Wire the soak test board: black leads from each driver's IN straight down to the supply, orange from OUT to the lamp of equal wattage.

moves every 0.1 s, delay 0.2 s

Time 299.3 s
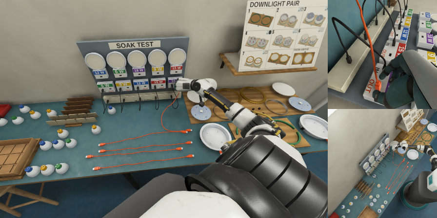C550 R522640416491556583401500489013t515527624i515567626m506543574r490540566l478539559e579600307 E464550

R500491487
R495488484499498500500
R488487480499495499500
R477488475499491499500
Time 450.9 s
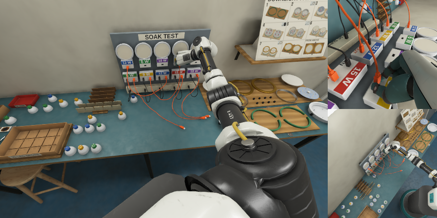C550 R523616443490562578403511478000t524539624i515560626m507545563r490543556l478542551e549587334 E464550

R500498500t498517493
R502500489500501499500
R503502478498503498500
R504506471497508498500t497511496i501486495m500500499
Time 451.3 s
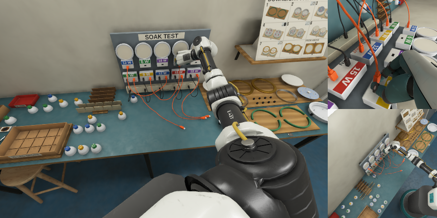C550 R523616443490561578403511478000t525539623i517560627m507545563r490543556l478542551e550587334 E464550

R504509470496513497500t495506498i500490497
R504512474497517497500
R503512480498519498500m500499501
R503513484499519498500
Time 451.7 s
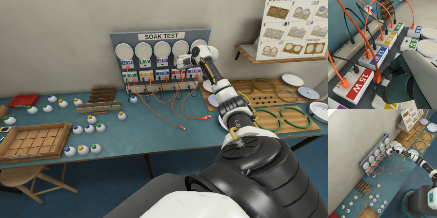C550 R525619433500565576402514489000t524538624i516560626m507546562r490543556l478542551e562595323 E464550

R503514485500519498500
R504514485501520499500
R505514485502520500500t498509497r500500501
R506513486502520499500t498508497i501491497
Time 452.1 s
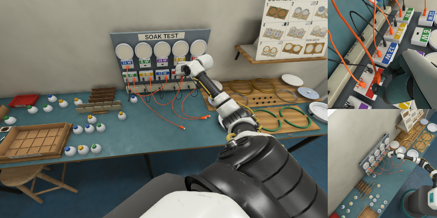C550 R527625426523566572403517516000t521537624i515561626m507545563r490543556l478542551e566602316 E464550

R506514485502520499500t498509497i501490497
R505514485503520499500
R505514485504519499500t500511497i502488497r500500499
R506514486504519500500t501513496i502486496
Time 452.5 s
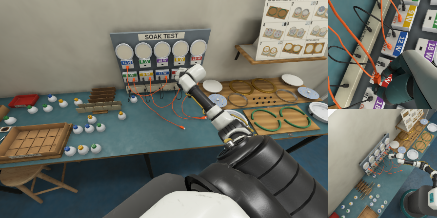C550 R531632420543564564411517543000t521537624i515561626m507545563r490543557l478542551e562611309 E464550

R506515486503519500500t500510497i502488497m500501499
R505515485503520499500t498507498i502490497
R505515485504520499500t498508497i502489496
R505515485505519499500t499510496i502487496
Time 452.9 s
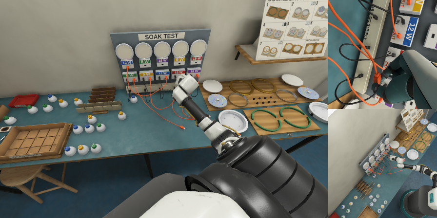C550 R534639413559561552427514567000t522538624i515561627m507545563r490543556l478542551e556618303 E464550

R505517485504519499500t497508497i501490497
R505519485504519499500m500499501
R504519486504519499500
R503521486504519499500
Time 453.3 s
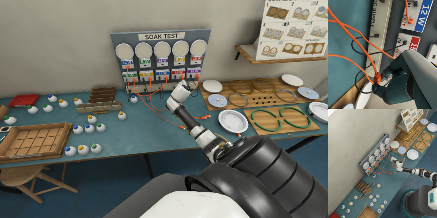C550 R537646407573558536449510585001t522538624i515561626m507546562r490543556l478542551e547624298 E464550

R503523485505519499500
R504529484505519499500
R504532485504519500500
R503535487503516500500
